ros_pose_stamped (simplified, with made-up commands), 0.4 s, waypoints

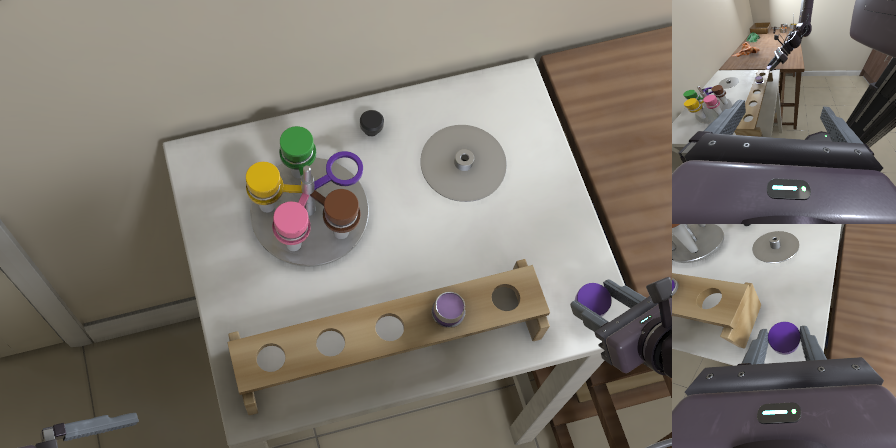R 315 -488 55, 76 -3 -64, -4 -100 0, 45. L 402 120 287, -27 -91 -32, -94 32 -12, 110. Base. Camera 150 45 1323, 33 -22 -92, -57 -82 0
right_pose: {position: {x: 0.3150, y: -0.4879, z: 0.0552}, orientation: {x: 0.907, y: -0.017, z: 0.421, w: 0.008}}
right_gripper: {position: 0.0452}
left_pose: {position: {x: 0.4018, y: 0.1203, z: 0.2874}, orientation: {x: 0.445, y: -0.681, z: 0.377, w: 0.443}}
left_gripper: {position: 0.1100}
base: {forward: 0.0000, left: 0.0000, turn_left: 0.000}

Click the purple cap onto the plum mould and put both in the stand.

right_pose: {position: {x: 0.3442, y: -0.4331, z: 0.1163}, orientation: {x: 0.900, y: 0.111, z: 0.419, w: -0.054}}
right_gripper: {position: 0.0252}
left_pose: {position: {x: 0.4018, y: 0.1210, z: 0.2874}, orientation: {x: 0.445, y: -0.681, z: 0.377, w: 0.443}}
base: {forward: -0.0001, left: 0.0001, turn_left: 0.000}
